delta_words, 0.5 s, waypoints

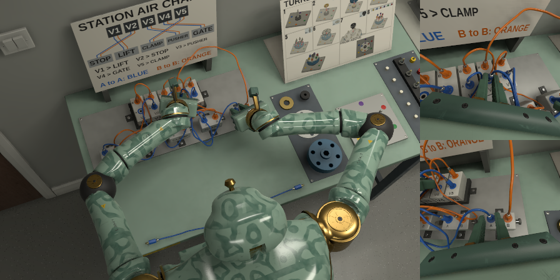R 134 1397 708, -35 72 60, 86 0 51, 22. L -49 1375 741, 4 70 72, 100 3 -9, 10. Base. Camera 1461, 3 92 39, 100 -3 0

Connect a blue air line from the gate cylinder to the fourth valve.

R away 1 tipaway 0 L near 2 tipnear 1 close 10 B500500500
